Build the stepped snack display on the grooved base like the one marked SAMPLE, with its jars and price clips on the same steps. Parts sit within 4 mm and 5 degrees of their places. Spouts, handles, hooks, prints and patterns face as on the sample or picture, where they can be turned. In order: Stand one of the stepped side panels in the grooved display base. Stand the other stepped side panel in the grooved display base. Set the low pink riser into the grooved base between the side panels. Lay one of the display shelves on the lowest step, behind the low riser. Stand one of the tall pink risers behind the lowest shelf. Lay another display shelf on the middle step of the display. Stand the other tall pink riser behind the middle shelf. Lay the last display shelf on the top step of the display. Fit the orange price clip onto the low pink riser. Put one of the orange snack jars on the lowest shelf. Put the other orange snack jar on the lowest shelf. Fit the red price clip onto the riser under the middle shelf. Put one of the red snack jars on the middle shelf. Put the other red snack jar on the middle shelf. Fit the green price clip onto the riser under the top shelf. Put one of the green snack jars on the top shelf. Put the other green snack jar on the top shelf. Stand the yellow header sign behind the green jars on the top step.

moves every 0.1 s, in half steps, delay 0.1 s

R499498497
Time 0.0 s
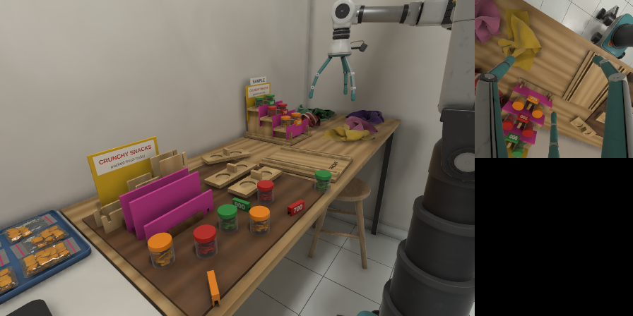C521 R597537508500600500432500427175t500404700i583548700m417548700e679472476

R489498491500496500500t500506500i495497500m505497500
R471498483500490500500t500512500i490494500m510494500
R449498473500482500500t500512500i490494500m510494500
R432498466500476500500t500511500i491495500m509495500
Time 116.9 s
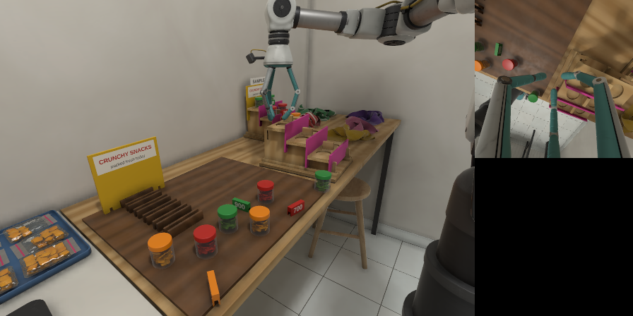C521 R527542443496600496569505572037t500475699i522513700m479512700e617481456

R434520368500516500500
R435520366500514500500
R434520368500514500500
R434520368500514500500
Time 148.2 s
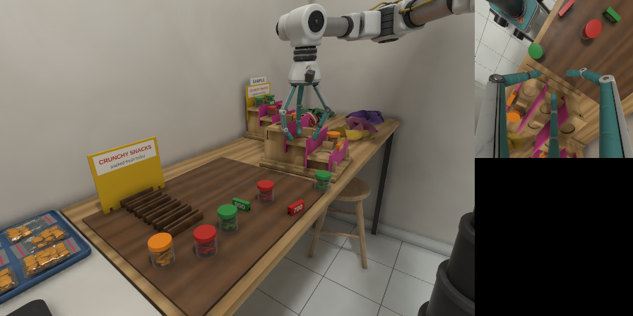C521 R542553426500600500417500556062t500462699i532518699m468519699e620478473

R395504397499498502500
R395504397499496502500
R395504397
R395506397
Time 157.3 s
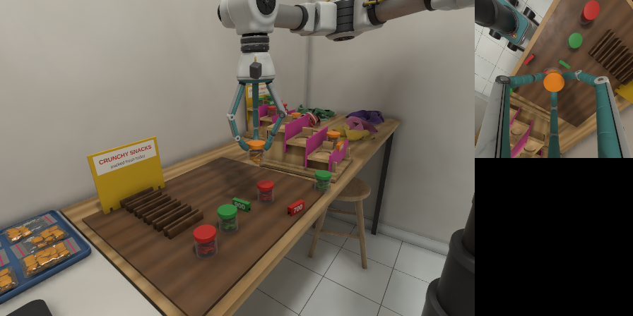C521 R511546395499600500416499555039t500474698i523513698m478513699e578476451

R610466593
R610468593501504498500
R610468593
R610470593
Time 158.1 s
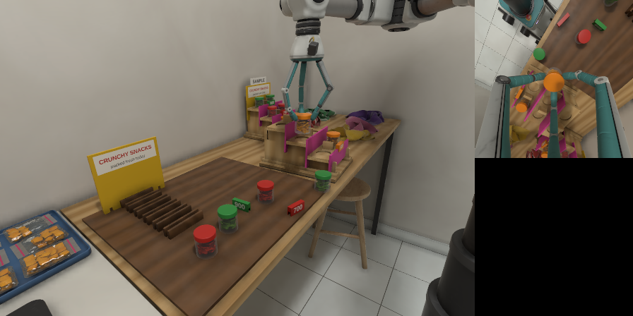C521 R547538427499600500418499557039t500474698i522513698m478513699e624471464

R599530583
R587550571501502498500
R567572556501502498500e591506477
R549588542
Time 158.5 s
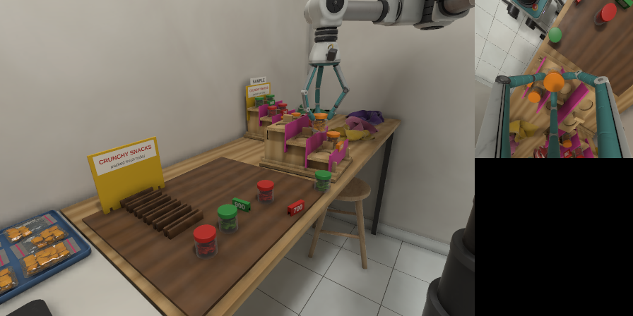C521 R562543440499600500418500558039t500474698i522513698m478513699e647471461

R531588525501502498500
R517576512
R507550503
hold
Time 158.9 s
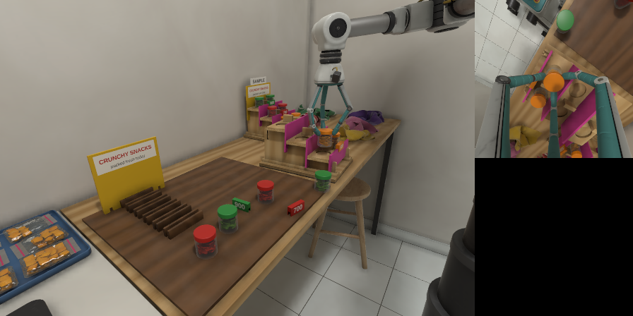C521 R568557445500600500419501558039t500474698i522514698m478513699e654474459

hold
hold
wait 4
R498496495
hold
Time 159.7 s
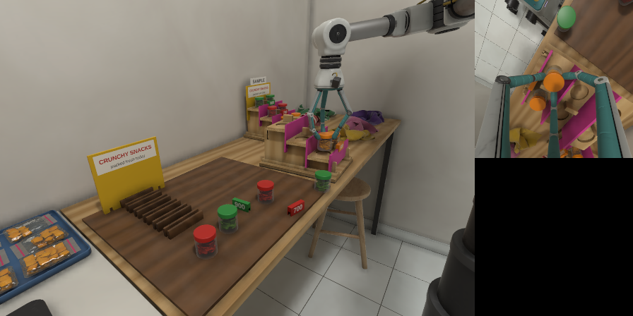C521 R568559445500600500419500558039t500474698i522513698m478513699e654474459

hold
hold
R499498497
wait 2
R499502497
R499506497
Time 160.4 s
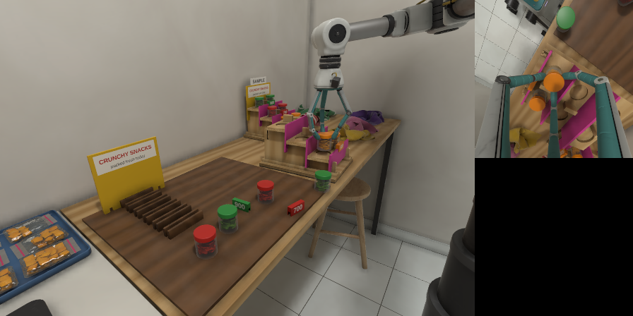C521 R567559445500600500419500558039t500474698i522513698m478513699e654474459

R499510497501500503500
R499510497
R502510496
R502510496
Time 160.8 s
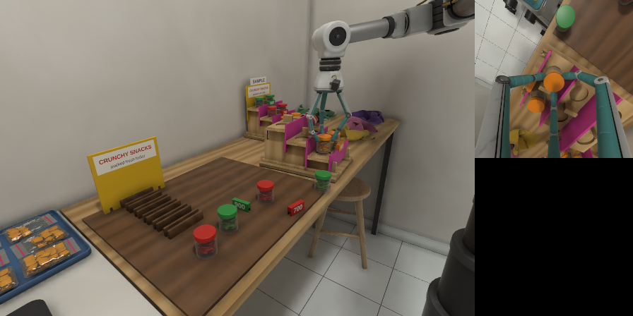C521 R567561445499600500419499558039t500474698i522513698m478513699e654475459

R502512496
R499512497
R499512497
R499510497
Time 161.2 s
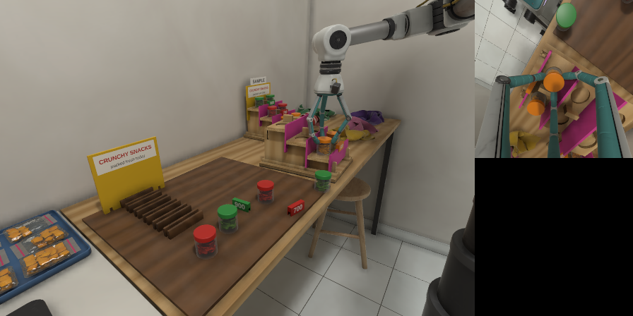C521 R567563445499600500419499558039t500474698i522513698m478513699e654475459

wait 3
Rt500507498i491494497m510494497
Rt500501500i500500501m500500501
Rt500499500i501500500m499500500
Rt500499500i501501500m499501500
Rt500498500i501501500m499501500
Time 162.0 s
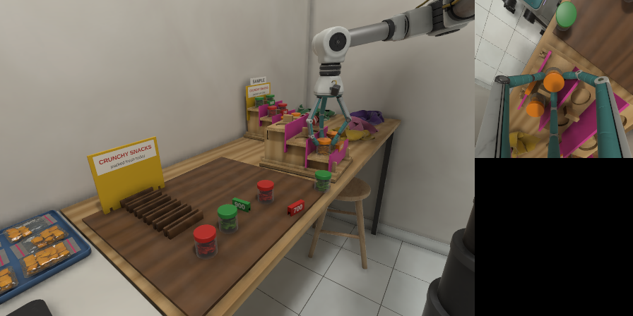C521 R567564445499600500419499558043t500472698i524514699m476514699e654476459

Rt500497500i502501500m498501500
Rt500495500i504502500m495502500
R500496496i504502500m495502500
Rt500497501
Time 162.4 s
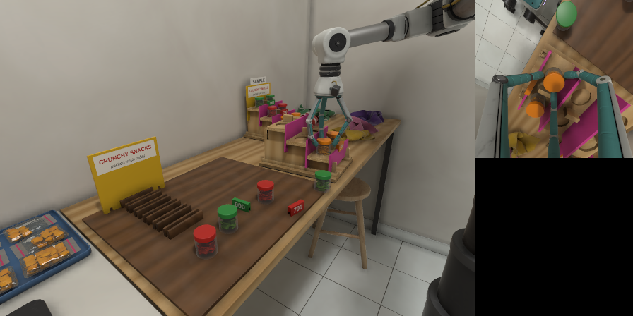C521 R567564445499600500419499558051t500468698i527516699m473516699e654476459

Ri502501501
hold
Rm500501500
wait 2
R499474497
R496452494t500503500i497498500m502499501
R479434478500504500500t500505500i495497500m504498501
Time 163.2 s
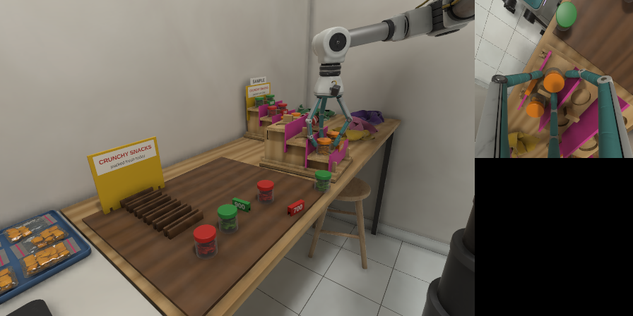C521 R567564445499600500419499558056t500466699i530518700m471517699e654476459

R459434455500506500500t500505500i495497500m504497500
R432452431498512499500t500505500i495497500m505497500e419496521
R416476413499514497500t500502500i497498499m503498499
R409498399499516497500t500507498i490494497m510494497
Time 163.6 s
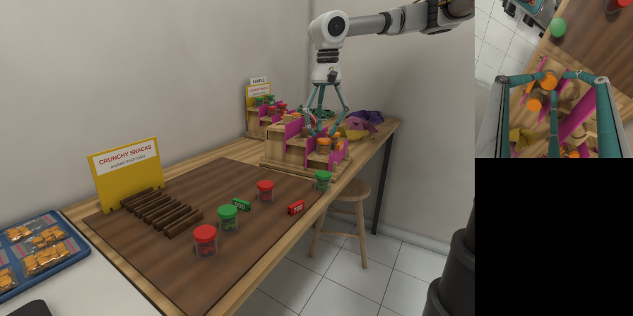C521 R562554440499600500420499561044t500472699i524514700m475514700e648475460

R408510391499516497500t500502499i498498499m502499499
R415514386498518499500t500507498i492495498m508495498
R422516380498518499500t500498502i504502502m496502502
R431518375500518500500t500497502
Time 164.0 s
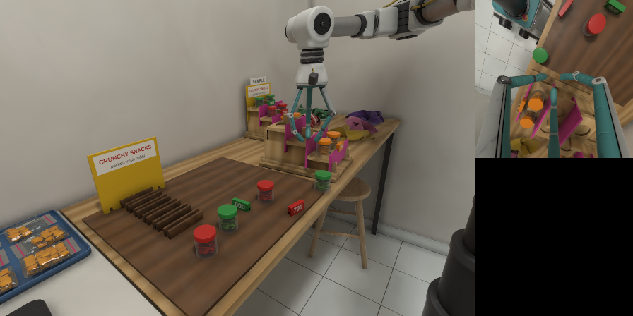C521 R547555424501600499426501568030t500477698i518510698m482511698e626478463

R439522372500516500500
R448532370498516499500t500499500
R455542375498516499500
R465560391498514499500
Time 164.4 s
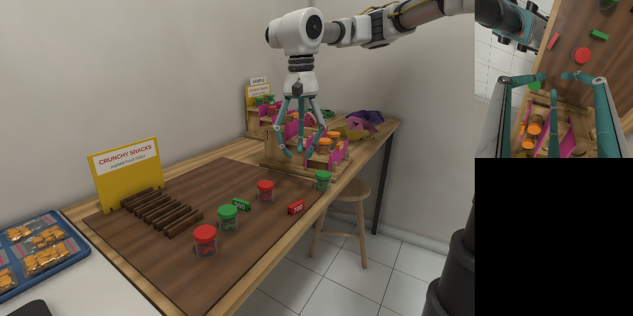C521 R537558404501600499433501574037t500475700i521512700m478513700e604483460

R474572410500510500500
R486574439499506502500
R492566464499504502500
R497544483
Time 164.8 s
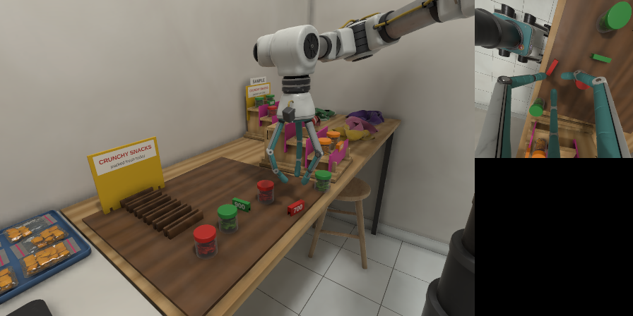C521 R532569389502600499438502579037t500475700i521512700m478513700e591491454

hold
hold
hold
hold
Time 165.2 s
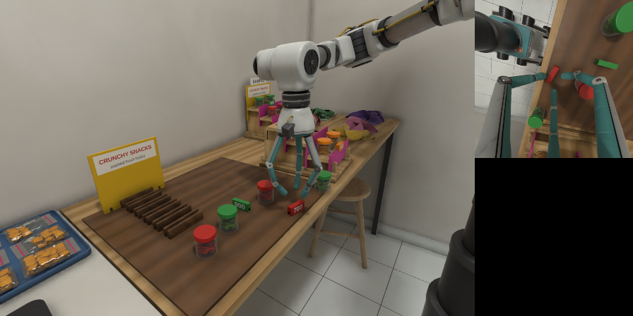C521 R531575387501600498439502579037t500475700i521512700m478513700e590495453

R501514498
R501528498
R502540496
R501540498502500501500t500503500i497498500m503499500
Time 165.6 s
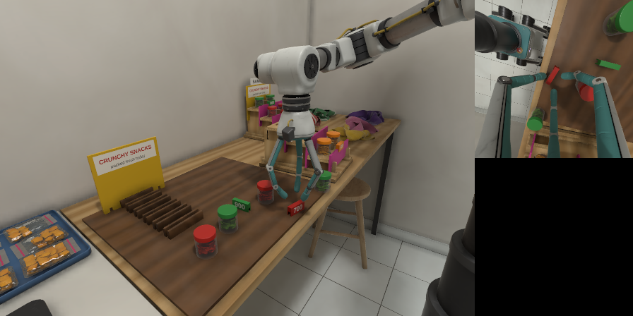C521 R532578387501600498439502579037t500475700i521512700m478513700e590496453

R502538496t500509500i492496500m508496500
R502532496t500502499i498499499m502499499
R502522496t500506498i492495497m508495497
Rt500503500i498499500m502499500
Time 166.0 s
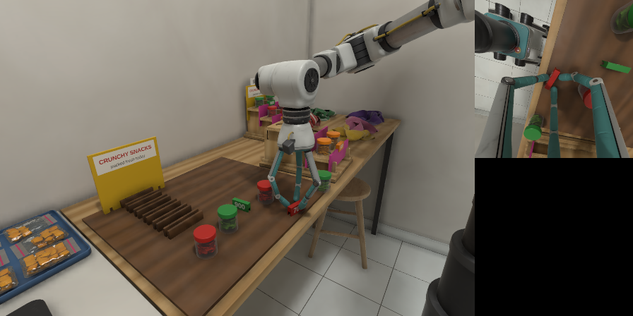C521 R532584387501600499439502579027t500480699i516510699m483510699e591499452

Rt500503501i498499501m502499501
Rt500502501i499499501m501499501
Rt500504500i497498500m503498500
Rt500505500i496498500m503498500
Rt500499500i501500500m503498500
Rt500499500i501500500m504497500
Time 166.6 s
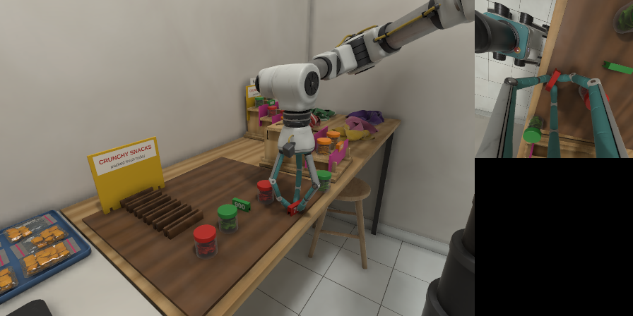C521 R532585387501600499439502579016t500485700i512507700m487508699e591499452

Rm504497500
Rm504497500
Rt500507497i493496497m506496497
Rt500514495i485491494m513492494
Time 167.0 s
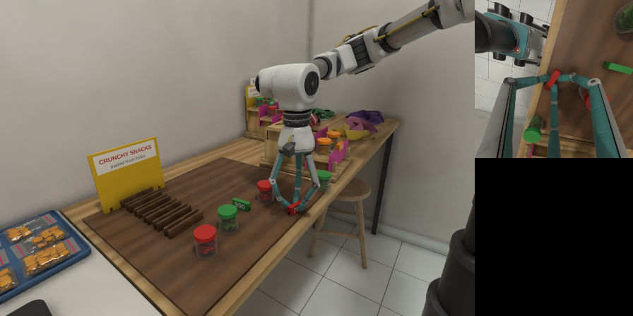C521 R532585387501600499439502579016t500483700i513508700m490506700e591499452

Rt500518493i480488491m518488490
Ri486489494m515487492
Rt500518494i490489495m512487493
Rt500516495m511486494
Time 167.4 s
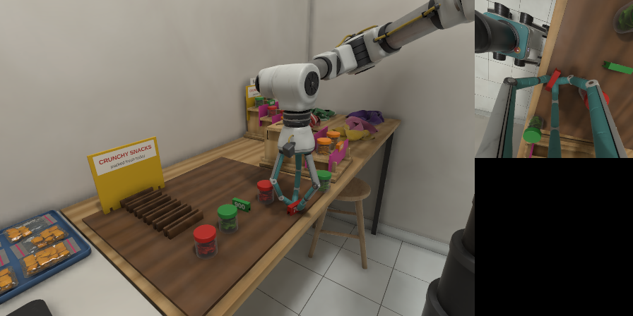C521 R532585387501600499439502579006t500486698i505506697m496506697e591499452

Ri490488495
Ri491488495m510485494
hold
hold
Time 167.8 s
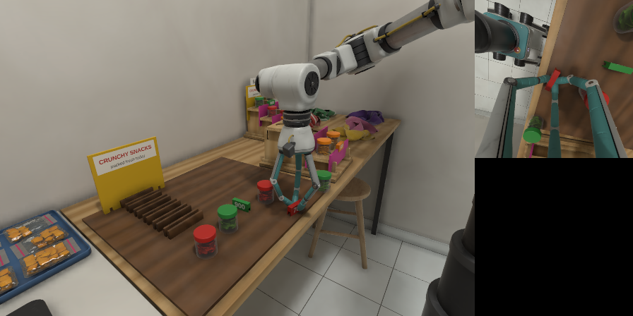C521 R532585387501600499439502579006t500485699i505505697m496505697e591499452

R501476498t500517494i491488495m509485494
R503454503
R510428522500498500500
R523418543500496500500i493488496m508484494
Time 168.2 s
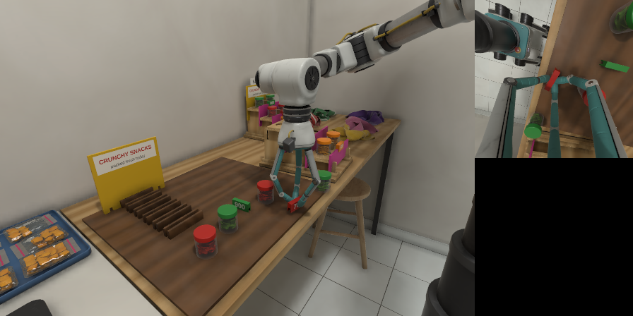C521 R532581387501600499439502579006t500485699i505504697m496505697e591498452

R534418572500492500500
R545426592500490500500
R551438608501488498500e610440538
R553444613501488498500t500518494i494488496m507484495e619442533
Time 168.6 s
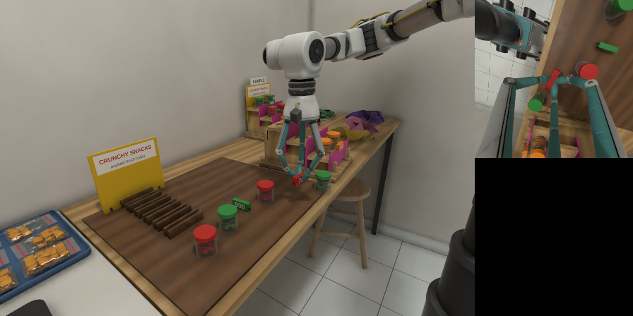C521 R537569399501600499436502577006t500485699i505504697m496504697e600490458

R554448616501488498500
R554450616500488500500
R556450617500486500500
R556450617501486498500t500519493i495488496m506484494
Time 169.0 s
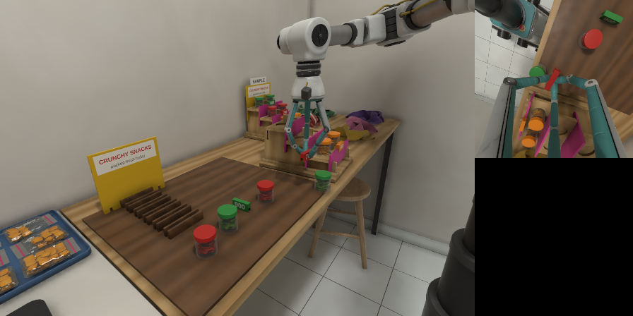C521 R546560418501600498431502572006t500485699i506504697m496504698e619481462

R555450618501486498500
R553450618501488498500
R556452617501488498500
R556454617500488500500i496487496
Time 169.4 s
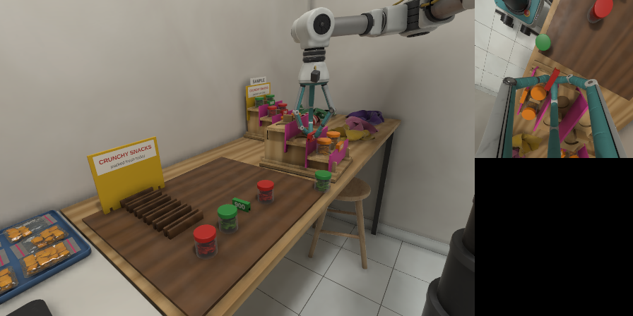C521 R554553437501600498425502567006t500484699i506504697m496504698e637475462

R555466614500488500500
R551484608500488500500
R540510581503490499500
R526528551
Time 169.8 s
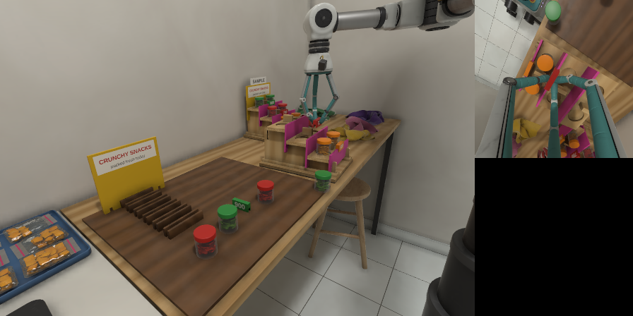C521 R563548456501600498421502561006t500484699i506503697m496504698e649472460

R512528523
R504516506
hold
hold
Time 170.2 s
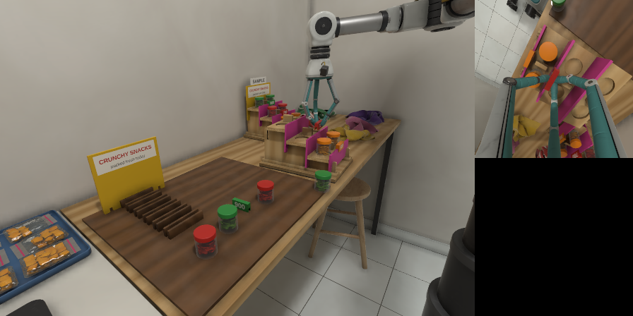C521 R565552461502600499420502560006t500484699i506503697m496504698e652473459

hold
R499500497
R499502497498502499500
R500506500
R499510502496504498500
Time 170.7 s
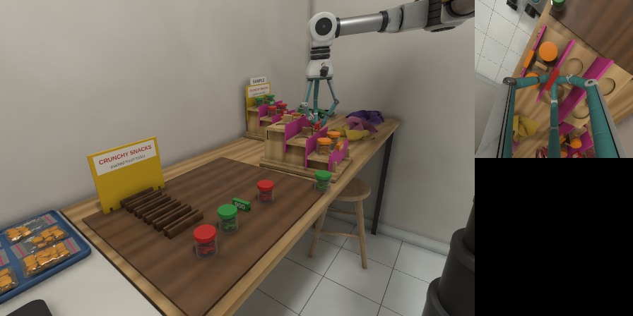C521 R565553461502600499420502560006t500484699i506503697m496504698e652473459

R499510502496504500500
R500512500496504500500e500496500
R500510500e503498499
R500510500498502499500e500500500
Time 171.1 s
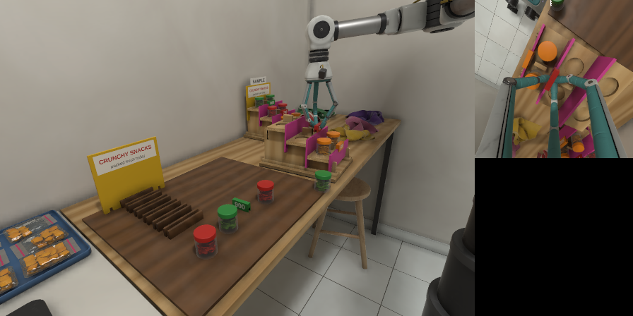C521 R565555461502600496421504562006t500484699i506503697m496504698e652474459

R501512498e503504499
R500512496t500520493m505485495
R500512496
R500514496
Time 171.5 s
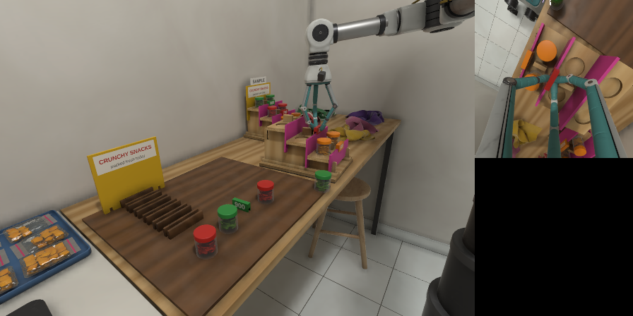C521 R565557462503600495422505562006t500484699i506503697m496503698e651473459

R501514498
hold
R501506498
hold
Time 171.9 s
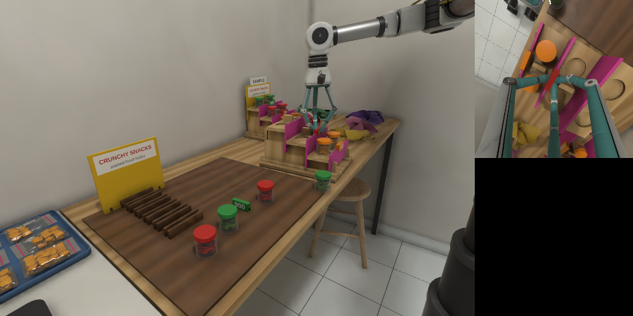C521 R565559461503600495422505562006t500484699i506503697m496503698e651474460

hold
R502506496t500524491i493485495m508483493
R502510496i492484494m509482492
R502512496
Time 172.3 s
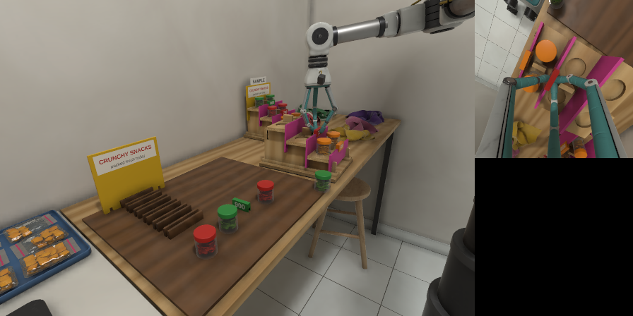C521 R565559461502600495422505562006t500484699i506503697m496503697e651474460

R502514496t500524490m508481493
R502514496i493484495
hold
R502506496
R502500496
R502494496
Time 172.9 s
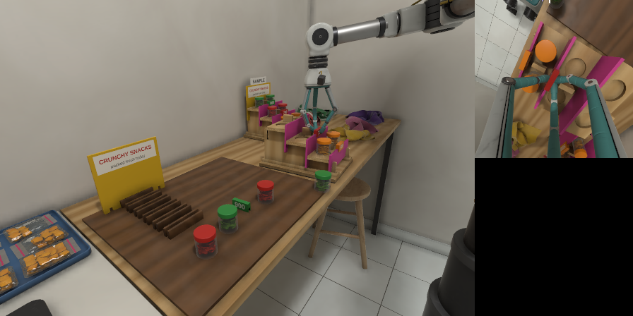C521 R565559461502600496422505562005t500484698i506503697m496503697e651474460

R502488496
hold
hold
hold
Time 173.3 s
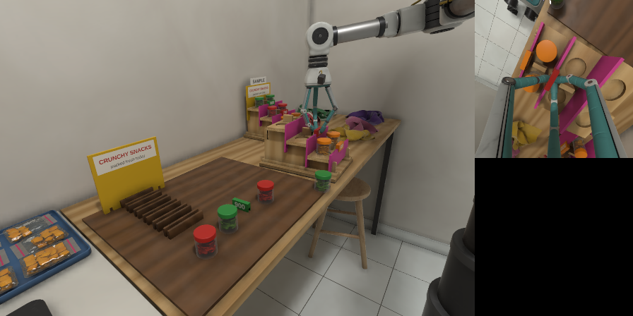C521 R565558461503600495422505562006t500484698i506503697m496503697e651474459

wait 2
R500498496
R500502496t500519494i493491496m508490495
Rt500506498i498496499m502495499
Rt500499500i501500500m499500500
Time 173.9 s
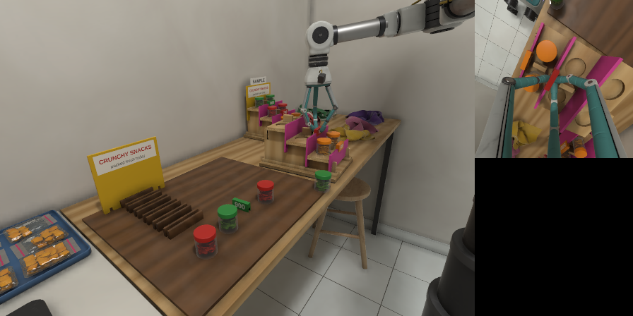C521 R565558461503600495422505562006t500484698i506503697m496504697e651474459

R501498498t500499500i501500500m499500500
Rt500499500i502501500m498501500
Rt500499500i503501500m498501500
Rt500495500i507503500m493503500
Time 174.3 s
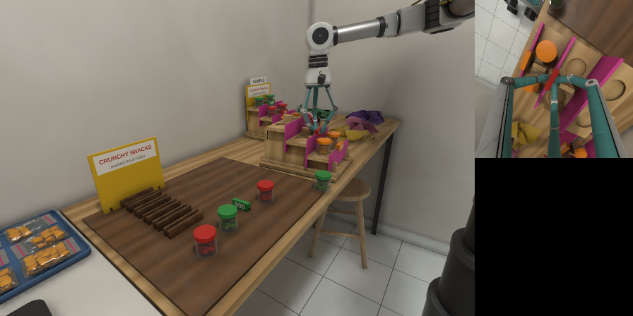C521 R565559461503600495422505562010t500481699i507504698m495505698e651474459

Rt500494500i509505501m489505501
Rt500496501i508505502
Rt500500501m494503501
Rt500503501m497501501
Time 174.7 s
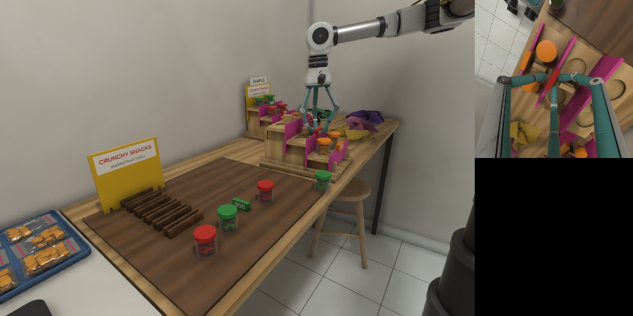C521 R565559461503600495422505562028t500475699i516509699m485509698e651474459

Rt500503500
hold
hold
R499476497
R494454493500504500500t500497500i503502500m497502500
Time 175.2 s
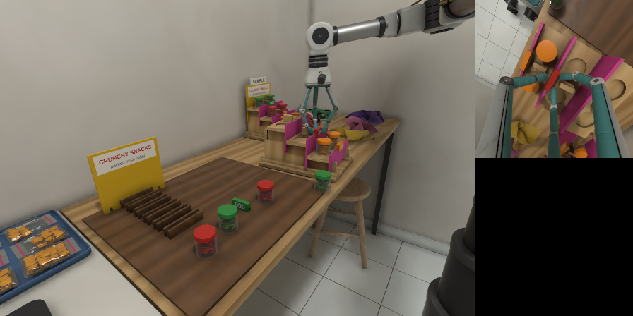C521 R565559461503600495422505562029t500479699i518510699m482510699e651474459

R477436477500512500500t500492500i508505500m493504500
R461436454503524499500t500487500i512507500m488507500
R441458430503536499500t500488500i511506500m489506500
R431484415503544499500i507504500m493504500e430504515
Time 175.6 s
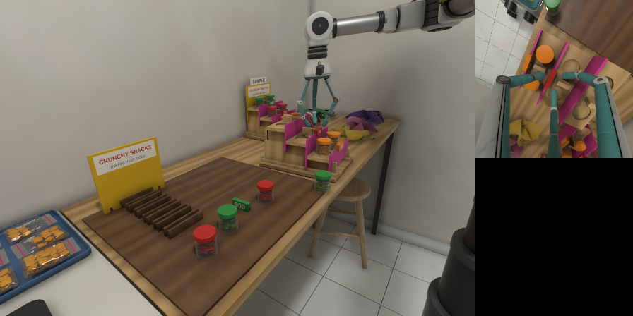C521 R563551459502600495425505566046t500470700i526515700m475515699e650473460

R424508405503548499500e421508515
R424520405503550499500
R423524402503550499500
R423524402502550501500
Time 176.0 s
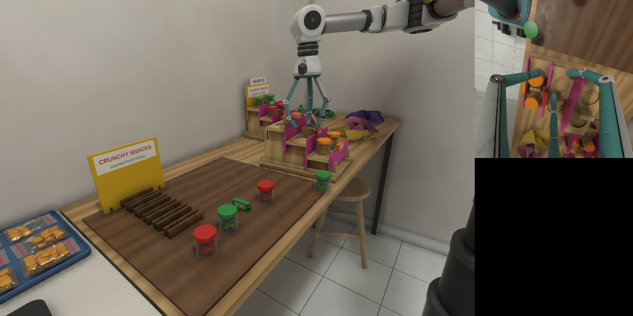C521 R551550445502600497444504583061t500463699i532519700m468518699e637473463

R424526401502550501500
R423526402504550502500
R424526401504550502500
R423526402504550502500
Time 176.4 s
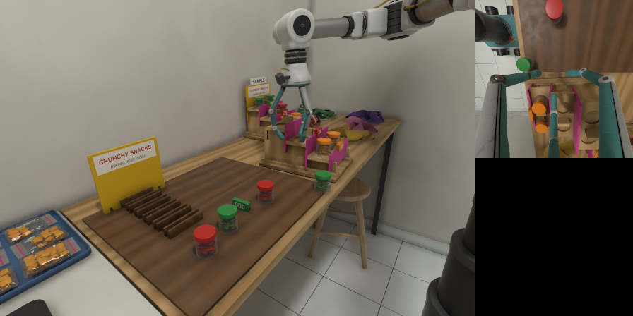C521 R539555430502600498469503595061t500463699i532519700m468518699e620477463

R423526402502550501500
R423528402502550501500
R425530403502550501500e396526469
R428534407502548501500
